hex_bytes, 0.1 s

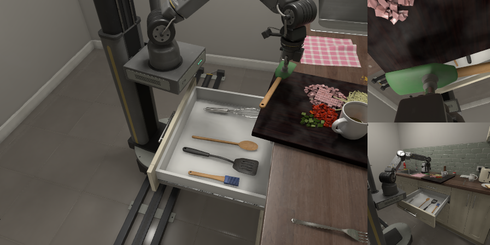R 307 574 765, 0 100 0, -54 0 -84, 0. Base. Camera 1583, -5 73 69, 100 6 0

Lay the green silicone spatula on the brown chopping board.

85C7FC8867F0803795FFF800800800
